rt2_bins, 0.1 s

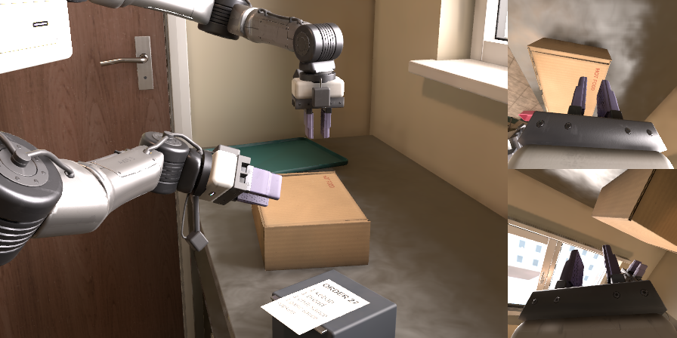R 475 39 152, 81 47 -35, -59 61 -53, 34. L 497 340 173, 1 0 -100, 93 36 0, 20. Base. Camera 704 -791 466, -27 91 -31, 96 28 -2

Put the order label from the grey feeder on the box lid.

0 130 117 129 124 115 134 163 128 128 128 128 128 128 201 128 128 128
